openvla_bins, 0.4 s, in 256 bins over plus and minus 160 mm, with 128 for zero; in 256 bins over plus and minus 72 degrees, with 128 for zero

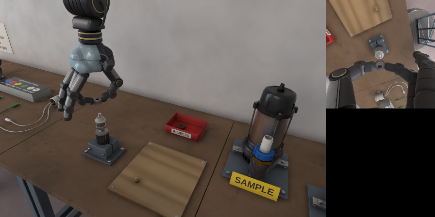R -199 -21 655, -6 88 48, -79 25 -56, 21, tips 0 -25 157, 30 95 176, 0 19 159, -30 94 176. Camera 1274, 3 -87 -50

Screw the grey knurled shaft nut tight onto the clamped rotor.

128 134 132 128 128 128 10 128 128 128 128 128 128 128 128 128 128 128 128
